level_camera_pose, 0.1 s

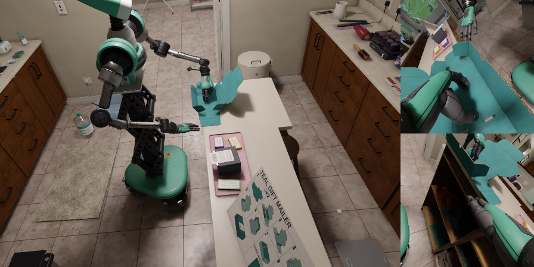R -194 1166 1213, 7 100 6, 73 -9 68, 30, tips 56 104 74, 27 143 97, 4 153 102, -17 142 101, -40 123 85. L -59 1110 1542, 0 100 0, -6 0 100, 62, tips 15 -8 125, 24 -86 125, 6 -85 125, -10 -41 66, -21 -39 59. Base. Camera 2007, -6 68 73, 100 8 0
R451792553507600506573491568030t500500500i500500500m500500500r500500500l500500500 L485777636500600500494500600062t500500500i500500500m500500500r500500500l500500500 B500500500

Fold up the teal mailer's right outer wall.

R458789554507600506574491567030i500501499r500502497l499501499 L485780636499600501494499600065t501499501i500499500m499492502
